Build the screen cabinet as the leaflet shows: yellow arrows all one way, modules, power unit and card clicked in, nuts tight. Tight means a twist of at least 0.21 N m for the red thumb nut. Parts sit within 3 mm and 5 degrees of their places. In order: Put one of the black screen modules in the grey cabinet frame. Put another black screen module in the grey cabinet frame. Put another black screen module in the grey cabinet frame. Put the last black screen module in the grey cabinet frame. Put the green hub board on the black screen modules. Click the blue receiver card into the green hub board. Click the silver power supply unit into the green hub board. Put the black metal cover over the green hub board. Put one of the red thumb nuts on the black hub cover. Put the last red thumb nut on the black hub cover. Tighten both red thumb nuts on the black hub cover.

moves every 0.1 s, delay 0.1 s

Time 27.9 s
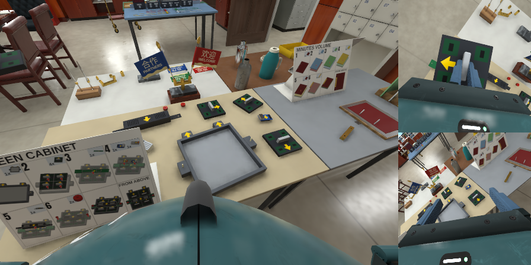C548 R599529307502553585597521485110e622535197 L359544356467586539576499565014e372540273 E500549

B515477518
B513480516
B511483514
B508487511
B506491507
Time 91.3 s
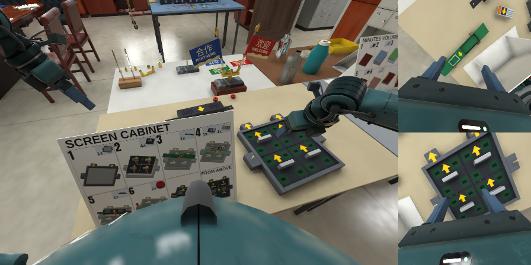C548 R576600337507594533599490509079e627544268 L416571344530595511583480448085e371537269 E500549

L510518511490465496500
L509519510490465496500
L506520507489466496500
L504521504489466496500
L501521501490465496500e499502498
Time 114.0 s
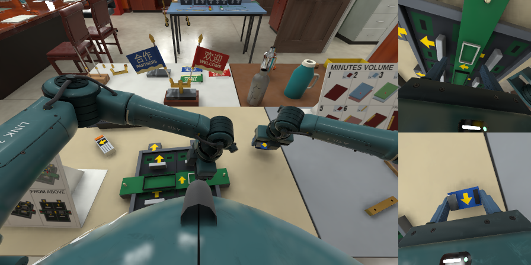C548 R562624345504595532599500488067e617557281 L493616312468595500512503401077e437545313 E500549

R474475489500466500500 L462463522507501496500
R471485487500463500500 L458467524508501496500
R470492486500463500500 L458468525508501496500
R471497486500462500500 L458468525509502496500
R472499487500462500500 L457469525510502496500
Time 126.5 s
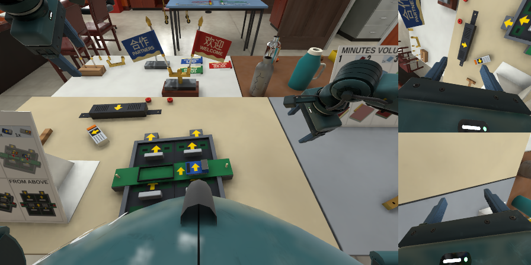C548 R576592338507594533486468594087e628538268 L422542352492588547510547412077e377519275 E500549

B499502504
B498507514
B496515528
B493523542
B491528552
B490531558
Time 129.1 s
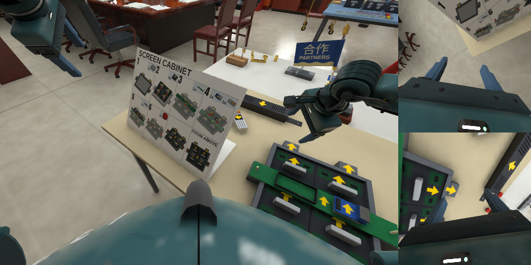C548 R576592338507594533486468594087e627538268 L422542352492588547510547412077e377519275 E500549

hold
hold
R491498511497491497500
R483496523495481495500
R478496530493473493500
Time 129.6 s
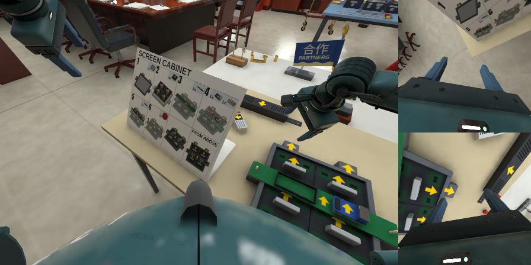C548 R574592341506595531476471593087e626538270 L422542352492588547510547412077e377519275 E500549

R477496530491469492480
R476497528491467493500
R477498525491466494500
R477499523492465495500
R476500522492465496500
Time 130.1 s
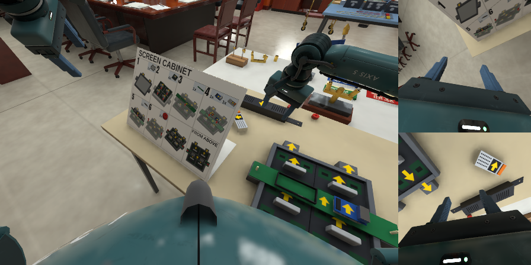C548 R562590356503598518425491566067e613537290 L422542352492588547510547412077e377519275 E500549

R474503521493465496500
R472505520493465497500
R470507520493466499500
R470509519493467499500
R474512515495473500500
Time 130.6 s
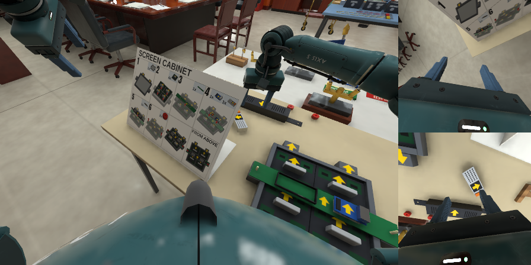C548 R547593367501600505400500509067e596537304 L422542352492588547510547412077e377519275 E500549

R481514511497481500500
R490515506498490500500
R497513502
R500510501
R500507500501500501500
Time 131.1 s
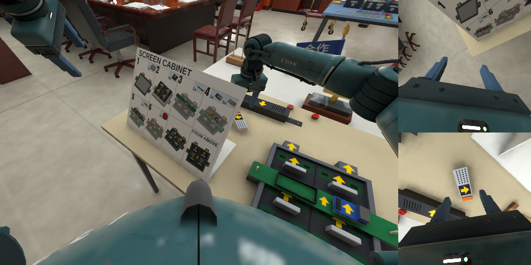C548 R540600371500600500401500484067e583540310 L422542352492588547510547412077e377519275 E500549

R500505500
R501502500500500500500
hold
hold
hold
R500511498500500500489
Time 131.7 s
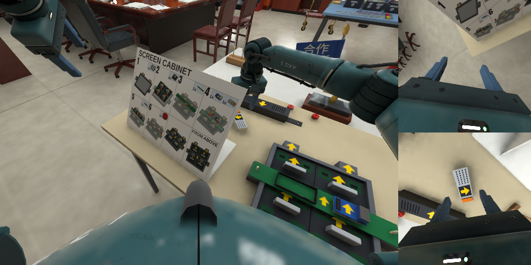C548 R540602371500600500401500484067e584541310 L422542352492588547510547412077e377519275 E500549

R501522496
R502529497500500499500
R501529499
R500524499
R500517500
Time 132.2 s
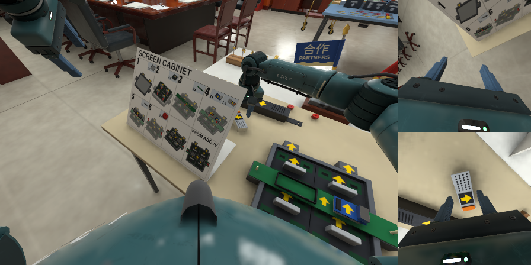C548 R541613369501600500401501484056e584546309 L422542352492588547510547412077e377519275 E500549

R500509500
hold
R500500500500501500500
R500499500500501500460
R500499500500500500460
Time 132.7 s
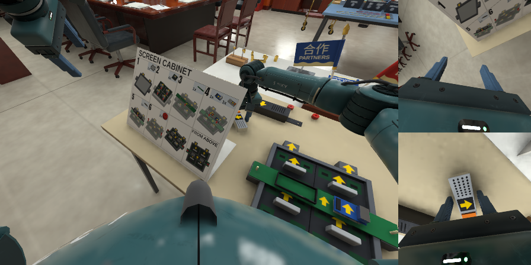C548 R541617369501600500401501484056e583549309 L422542352492588547510547412077e377519275 E500549

R500499500500500500460
R501500500500500500460
R501500500500500500490
R500500500500500500490
R500500500500500500490
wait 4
R500489500
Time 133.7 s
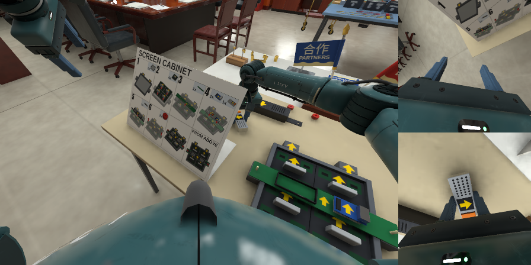C548 R541617369501600500401501484039e583548309 L422542352492588547510547412077e377519275 E500549

R501476500500501500500
R504460498500505500500e509478499
R511453494500511500500
R526458487500521500500
R540471481499530500500
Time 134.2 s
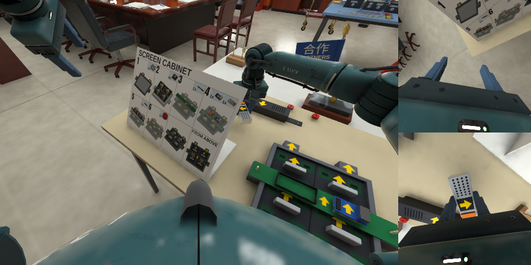C548 R543602368501600500400501493039e588541308 L422542352492588546510547412077e377519275 E500549

R547485478499534500500
R546494476499536501500
R540497471500536500500
R532498466500536500500
R521499461499536500500
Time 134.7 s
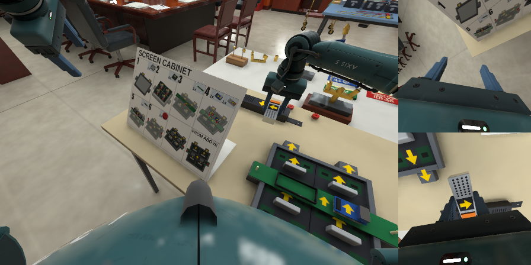C548 R565594356500600500415500552039e608537295 L422542352492588546510547412077e377519275 E500549

R511499457499536500500
R502499455499536500500
R497500454499536500500
R495500453499536500500e516497475
R494500451500536500500e515496473
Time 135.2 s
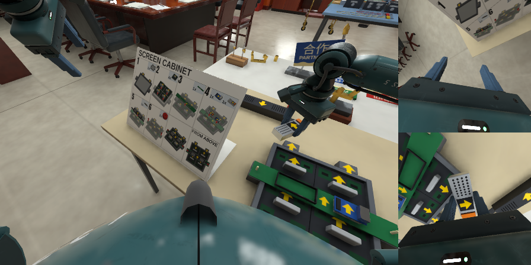C548 R571593333500600500466500594039e622537278 L422542352492588546510547412077e377519275 E500549

R493500449500536500500
R493500448499536500500
R494501449499532500500
R495504453500527500500
R496509465500521500500
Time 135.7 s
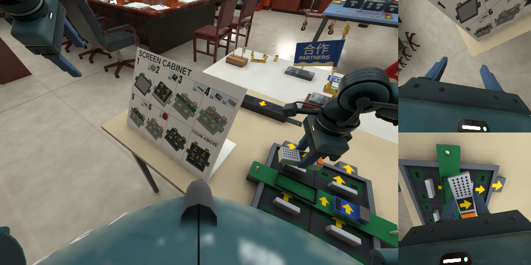C548 R567593306500600500530500596039e629537263 L422542352492588546510547412077e377519275 E500549

R497514477499515500500
R498515490
R499514497500502501500
R500511500
R500508500500500500500
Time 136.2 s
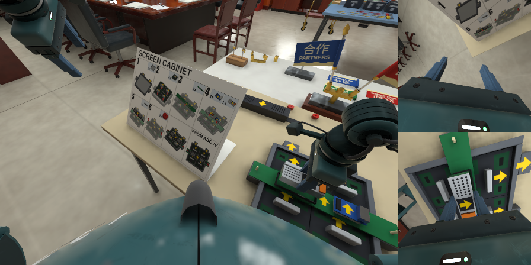C548 R566600295500600500551500586039e631539258 L422542352492588546510547412077e377519275 E500549

R500505500
R500503501
R500502501
hold
hold
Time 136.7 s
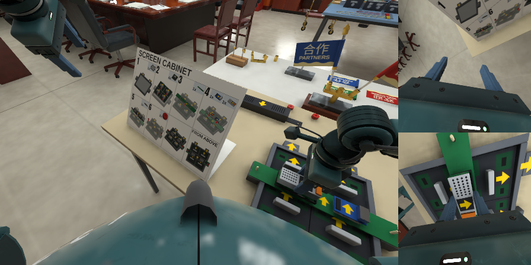C548 R566603295500600500551500586039e631539258 L422542352492588547510547412077e377519275 E500549

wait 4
R503501500
R505503500
hold
hold
R500500501
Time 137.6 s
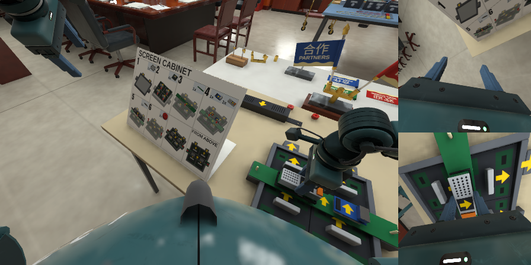C548 R567604295500600500551500586039e631539257 L422542352492588547510547412077e377519275 E500549

R500501501
R500501500
hold
hold
R500501500
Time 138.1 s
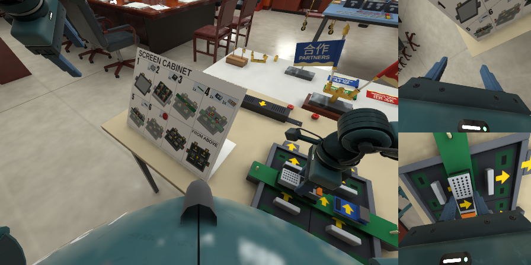C548 R567604295500600500551500586039e631540257 L422542352492588547510547412077e377519275 E500549

R500503500
R500504500
R500503500500501501500
R500502500
R500502500500500500500
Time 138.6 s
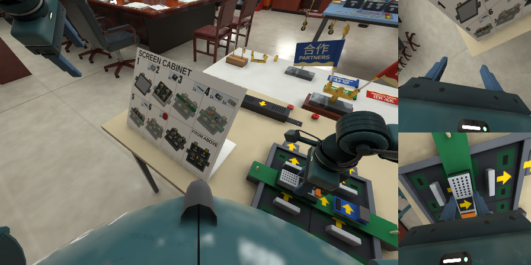C548 R568606295499600500551501586039e631540257 L422542352492588547510547412077e377519275 E500549

R500503500
R500504500
R500506500
R499507500
R499507501
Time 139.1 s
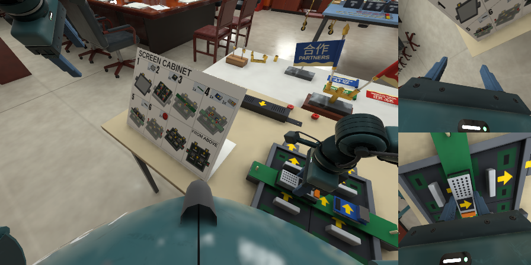C548 R568607295499600500551500586040e631540256 L422542352492588547510547412077e377519275 E500549

R500500500
hold
hold
hold
hold
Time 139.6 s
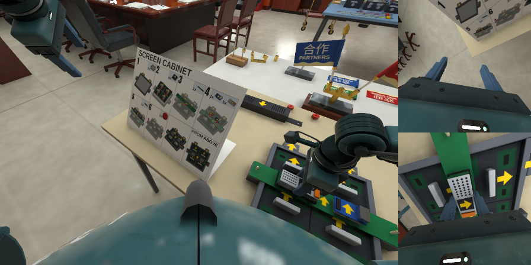C548 R568607295499600500551501586039e631540256 L422542352492588547510547412077e377519275 E500549

hold
R499500500
R499501500
R499503500
R499505500
R499508500
R499510501499500500500
R500500500500500500500
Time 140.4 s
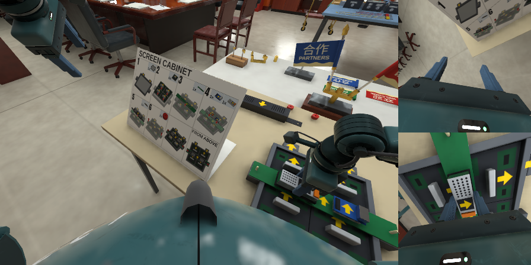C548 R568607296500600500551500586039e631540257 L422542352492588547510547412077e377519276 E500549

R500497500
hold
hold
hold
hold
R499499500499500500500
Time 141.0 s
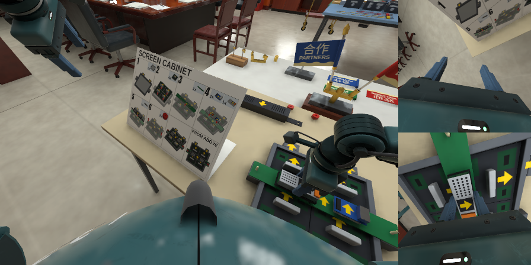C548 R568607295499600500551500586039e631540257 L422542352492588547510547412077e377519275 E500549

R499497500
R500494500
R500493500
hold
R499498500
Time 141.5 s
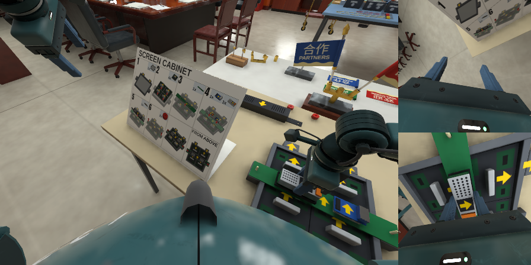C548 R567605295499600499551501586039e631540257 L422542352492588547510547412077e377519275 E500549

hold
hold
R500501501
R500502501
R500503500
R500503499
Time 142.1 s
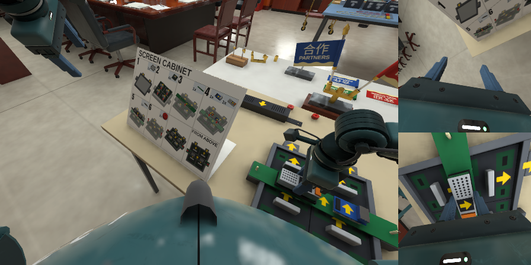C548 R567605296500600499551501586039e631540257 L422542352492588547510547412077e377519275 E500549

R500503500
R500504500
R500505500
R500507500
R499507500
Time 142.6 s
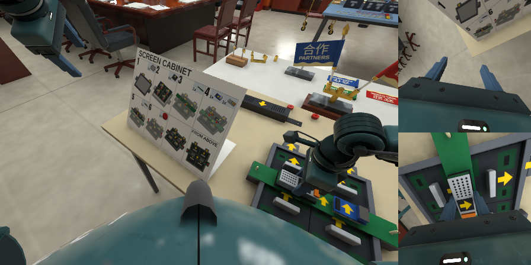C548 R567607295499600500551501586040e631541257 L422542352492588547510547412077e377519275 E500549

R500500500500500500500
hold
hold
hold
hold
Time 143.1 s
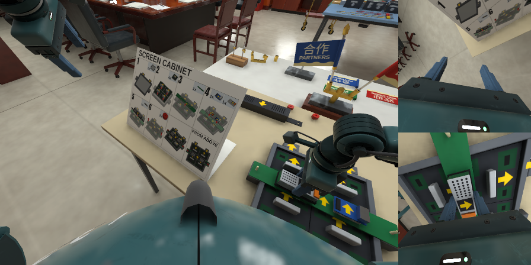C548 R567607295499600500551501586039e631541257 L422542352492588547510547412077e377519275 E500549

hold
R499500501499500500500
R499502501
R499504501
R499507501500500499500
R500509501
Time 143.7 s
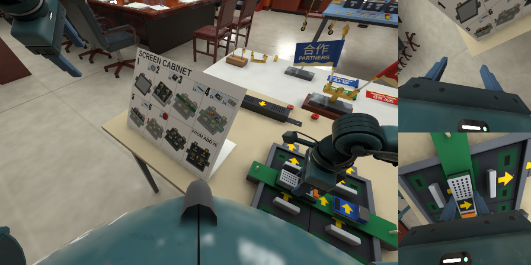C548 R567607296500600499551501586039e631541258 L422542352492588547510547412077e377519275 E500549

R500500501
hold
hold
hold
hold
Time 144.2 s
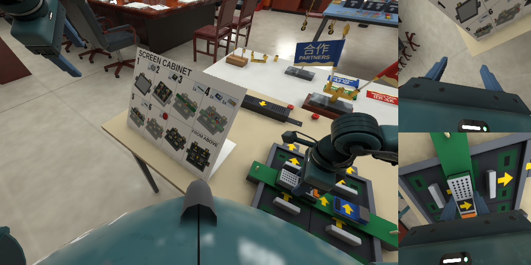C548 R567607296500600499551501586039e631541258 L422542352492588547510547412077e377519275 E500549

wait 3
R501499499
R501499498
R501499499
R500500500
R500502500
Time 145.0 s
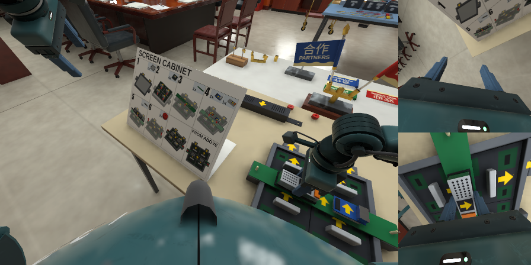C548 R568607295500600499551501586039e631541257 L422542352492588547510547412077e377519275 E500549

R500503500
R500505500
R500507500
hold
R501500500
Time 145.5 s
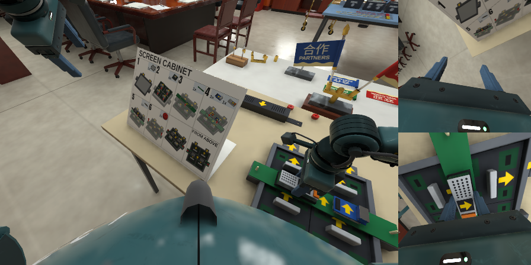C548 R568608295501600499551501586040e631541258 L422542352492588547510547412077e377519275 E500549

hold
hold
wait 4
R500502499
R500504499
R500506499
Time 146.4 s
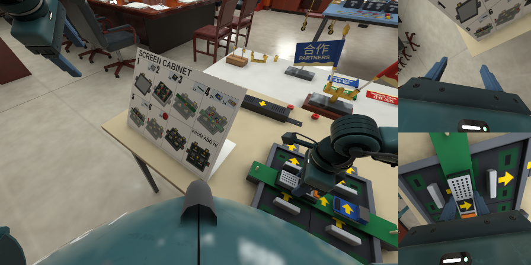C548 R568608296501600499551501586039e631541258 L422542352492588547510547412077e377519275 E500549

R500508499
hold
R500500500
hold
hold
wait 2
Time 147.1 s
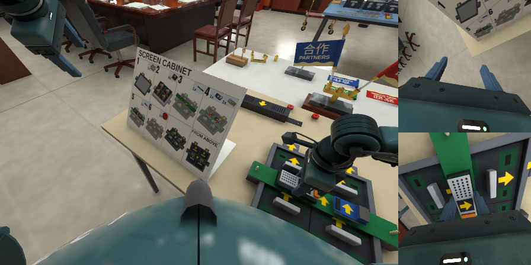C548 R568608295500600499551501586039e631541258 L422542352492588547510547412077e377519275 E500549

hold
R500501499500500500514
R500501499500500500509
hold
hold
hold
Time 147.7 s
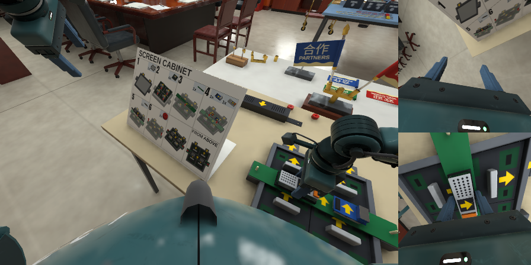C548 R568608295500600499551501586048e631541258 L422542352492588547510547412077e377519275 E500549

R501499500500500501500
R501498500
R500497500
R499497500501500500500
hold
R500499500
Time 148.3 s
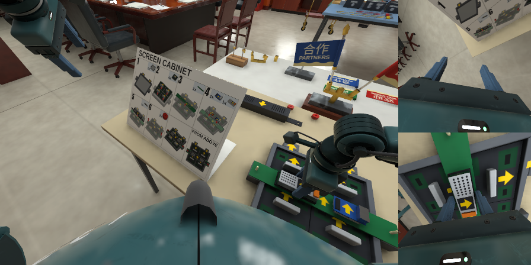C548 R568607295499600499551501586048e631541257 L422542352492588547510547412077e377519275 E500549

hold
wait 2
R500500501
R500500502500500500460
R500500502500500500460
R500500501500500500460
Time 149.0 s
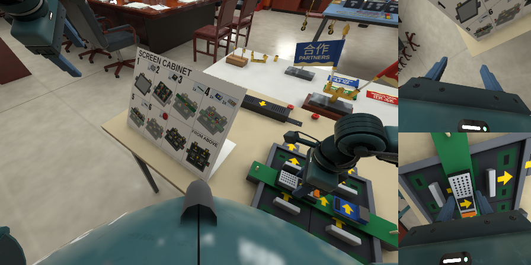C548 R568607295499600500551500586045e631541257 L422542352492588547510547412077e377519275 E500549

R500500500500500500490
R500500500500500500490
R500500500500500500490
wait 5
R500502500
R500504500
R500505500
hold
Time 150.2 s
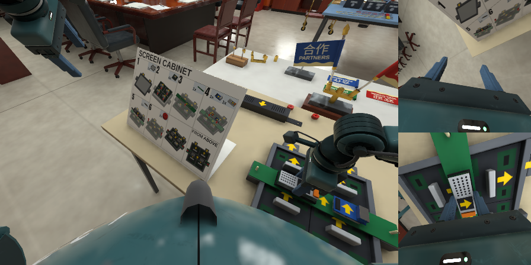C548 R568607296499600500551500586039e631541257 L422542352492588547510547412077e377519275 E500549

R500505501
hold
R500500500
hold
hold
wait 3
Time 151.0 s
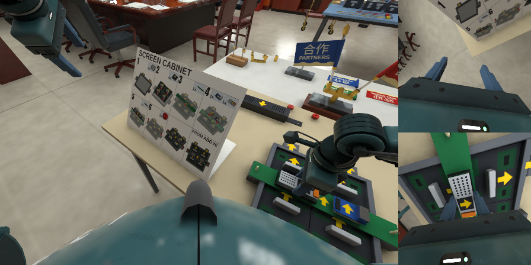C548 R567607296499600500551501586039e631541257 L422542352492588547510547412077e377519275 E500549

R500500501
hold
hold
hold
hold
R500499501
hold
hold
hold
hold
hold
R500498501
hold
hold
hold
R500498500
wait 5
